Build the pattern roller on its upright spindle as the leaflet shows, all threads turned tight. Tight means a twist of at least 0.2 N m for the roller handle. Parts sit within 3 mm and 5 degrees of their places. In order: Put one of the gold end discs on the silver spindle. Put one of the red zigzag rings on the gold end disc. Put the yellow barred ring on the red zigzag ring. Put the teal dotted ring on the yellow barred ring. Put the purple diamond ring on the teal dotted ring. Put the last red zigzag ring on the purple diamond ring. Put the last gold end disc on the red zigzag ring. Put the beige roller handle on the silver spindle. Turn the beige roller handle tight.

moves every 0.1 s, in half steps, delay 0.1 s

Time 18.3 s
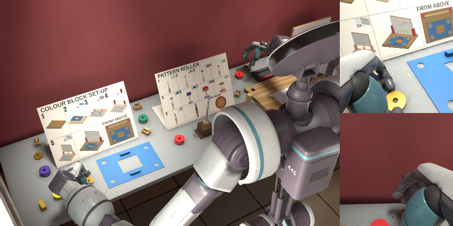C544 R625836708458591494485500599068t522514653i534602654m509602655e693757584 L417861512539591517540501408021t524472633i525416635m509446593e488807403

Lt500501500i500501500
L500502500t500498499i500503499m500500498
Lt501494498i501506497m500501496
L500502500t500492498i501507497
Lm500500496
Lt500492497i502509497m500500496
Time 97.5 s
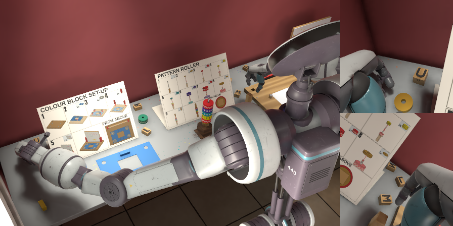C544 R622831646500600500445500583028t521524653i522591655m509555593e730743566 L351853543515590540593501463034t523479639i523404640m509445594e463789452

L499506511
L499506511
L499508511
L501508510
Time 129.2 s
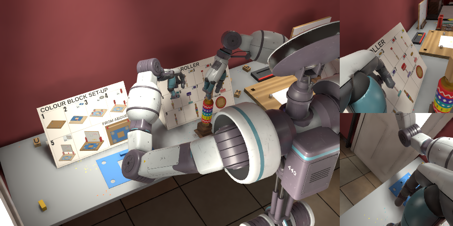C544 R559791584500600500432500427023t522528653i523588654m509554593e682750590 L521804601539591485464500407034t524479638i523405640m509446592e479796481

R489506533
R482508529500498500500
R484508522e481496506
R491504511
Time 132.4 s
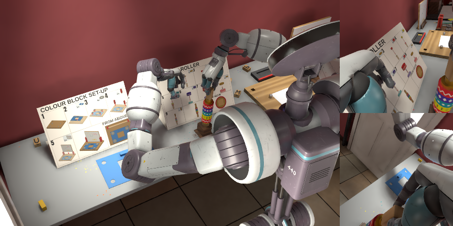C544 R556793592500600500426500432008t521538653i523578655m509554583e681750591 L521804601539591485464500407034t524479638i523405640m509446592e479796481

R504500501501578502500
R502500499501580502500m500501498
R500500500501580502500
R502500499500578500500e528496489
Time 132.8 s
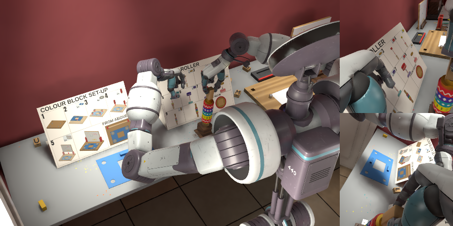C544 R556793592500600500402500480008t521538653i523578655m509554580e692749587 L521804601539591485464500407034t524479638i523405640m509446592e479796481

R503502501500578500500
R502502499503578501500
R502502499503578501500
R504502499502580499500
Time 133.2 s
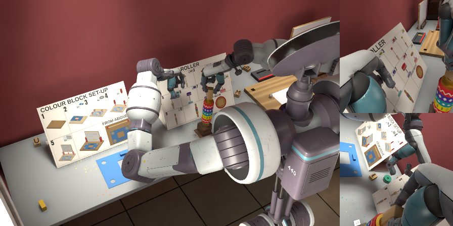C544 R556793592500600500406500535008t521538653i523578655m509555579e695750586 L521804601539591485464500407034t524479638i523405640m509446592e480796481

R503502501501580497500
R502502499501580497500e438528511
R502502499501578497500
R502502499501578497500
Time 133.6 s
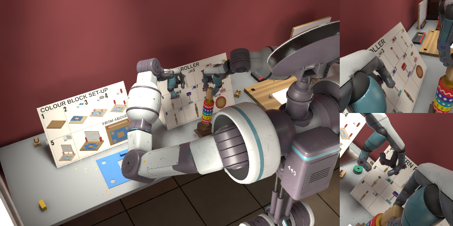C544 R556792592499600499434500575008t522538653i523578655m509555579e686757586 L521804601539591485464500407034t524479638i523405640m509446592e480796481

R504502499501574497500
R504502499501548497500
R502502499501520497500
hold
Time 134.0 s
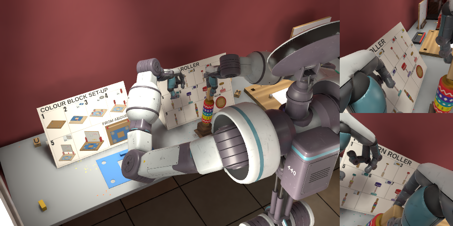C544 R556792591499600500482500598008t522538653i523578655m509555579e673763587 L521804601539591485464500407034t524479638i523405640m509446592e480796481

hold
R502500499500500500500 L501492502
hold
hold
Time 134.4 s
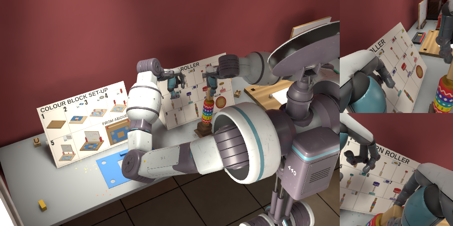C544 R556792591499600500484500599008t522538653i523578655m509555579e671764587 L521804601539591485464500407034t524479638i523405640m509446592e479796481

hold
R501500502t502524492i504475491m500501499
Rt501510497i502489497m500501500
Rt500499500i500501500m500499500
Rm500499501
Ri500501500
Rt500500499
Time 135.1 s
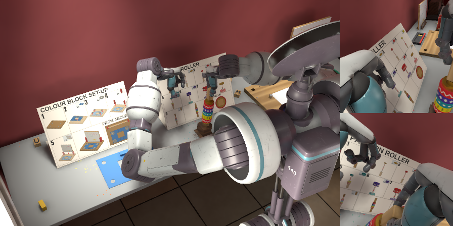C544 R556792591499600500484500599011t522536653i523579655m509555579e672764587 L521803601539591485464500407034t524479638i523405640m509446592e479795481

Rt500499500i500502500
Rt500495500i499506500m500500502
Rt499491500i498510499m500500507
Rm500500507
Rt500496500i500504500m500500508
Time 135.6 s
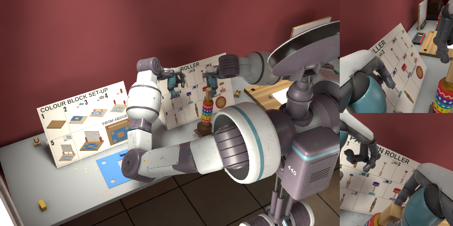C544 R556792592499600500484500599022t521529653i522588655m509554584e672764587 L521803601539591485464500407034t524479638i523405640m509446592e479795481

Rm500500507
Ri500499500
hold
hold
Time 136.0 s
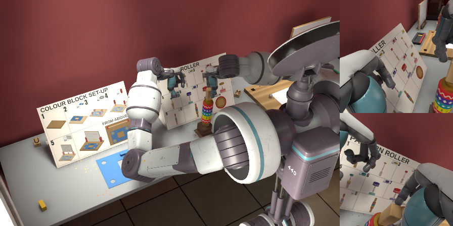C544 R556792592499600500484500599025t521526653i522589655m509554592e672764587 L521803601539591485464500407034t524479638i523405640m509446592e479795481

hold
hold
R500496500
R500490500501500497500
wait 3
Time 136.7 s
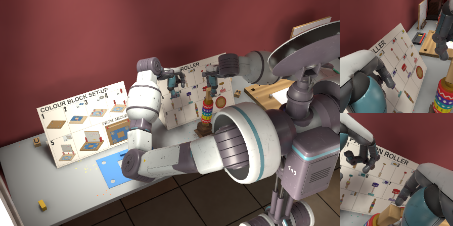C544 R556791592500600501484499599025t521526653i522589655m509554592e671763588 L521803601539591485464500407034t524479638i523405640m509446592e479795481

hold
R500502500
R497504499500492500500
R497504499500460500500
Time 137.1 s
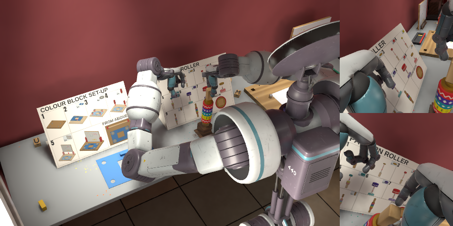C544 R556791591500600501484499599025t521527653i522589655m509554592e671763588 L521803601539591485464500407034t524479638i523405640m509446592e479795481

R498502501500424500500e582466495
R503498501500406500500
R504498501499402503500
R503500501499404503500
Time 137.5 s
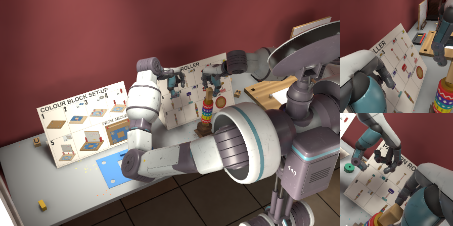C544 R556792591502600501437500577025t522526653i522589655m509554592e683757587 L521803601539591485464500407034t524479638i523405640m509446592e479795481

R499498503499406503500e559460494
R497496503497410503500
R499498503497414503500
R501500502497432503500e507468508
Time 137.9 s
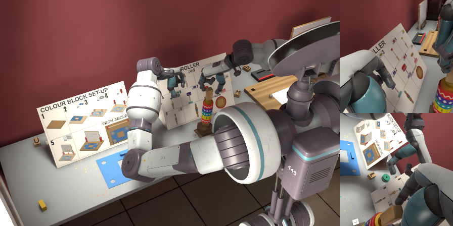C544 R556792591501600502403501522025t522527653i522589655m509554592e694750586 L521803601539591485464500407034t524479638i523405640m509446592e479795481

R501498502497464503500
hold
hold
hold
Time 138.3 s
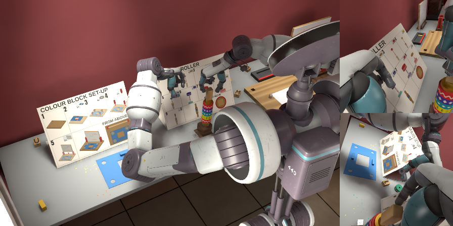C544 R556792592500600501400500499025t522526653i522589655m509554592e694746587 L521803601539591485464500407034t524479638i523405640m509446592e479795481

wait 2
R500506500
R500506500
R500504500
hold
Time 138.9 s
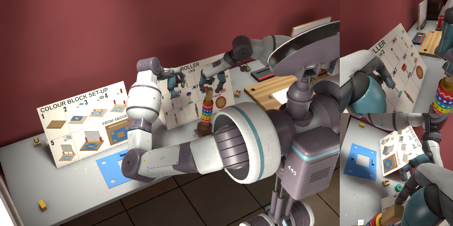C544 R556793591500600500400500499025t522527653i522589655m509554592e694746587 L521803601539591485464500407034t524479638i523405640m509446592e479795481

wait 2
Rt500504500i501496500
Rt500505500i501495500
hold
Rt500504500i500496500
